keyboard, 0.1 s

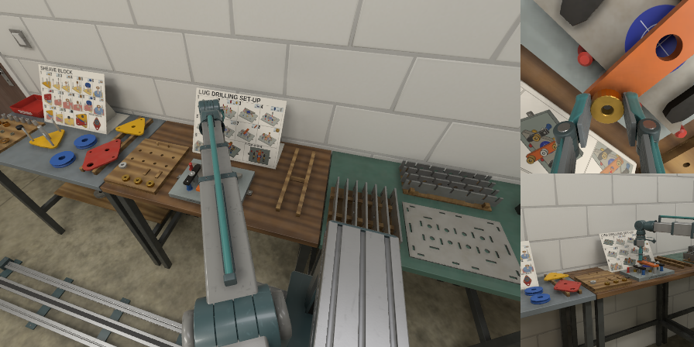R -179 686 757, -1 100 0, -86 -1 -51, 31. Base. Camera 786, 0 72 70, 100 0 0

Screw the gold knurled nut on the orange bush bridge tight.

> q12 z15
